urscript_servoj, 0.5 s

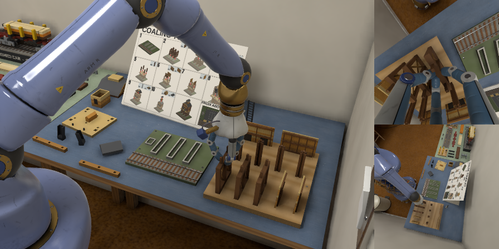R joints 26 51 -1 85 1 44 -58, 540 -239 88, 0 0 -100, 86 51 0, 9, tips 0 -11 146, 16 9 147, -8 2 145. Torso joints 572. Base. Camera -233 -472 733, 76 34 -56, 42 -91 1
servoj([0.4564, 0.8965, -0.0128, 1.4822, 0.0219, 0.7614, -1.0154])
rq_move(239)
set_thumb([0.000, -0.011, 0.146])
set_index([0.016, 0.009, 0.147])
set_middle([-0.008, 0.002, 0.145])
set_torso([0.572])
set_base([0.000, 0.000, 0.0000])

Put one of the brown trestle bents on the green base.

servoj([0.4569, 0.8682, -0.0125, 1.4854, 0.0206, 0.7869, -1.0145])
rq_move(255)
set_thumb([0.000, -0.008, 0.144])
set_index([0.008, 0.004, 0.143])
set_middle([-0.003, 0.003, 0.143])
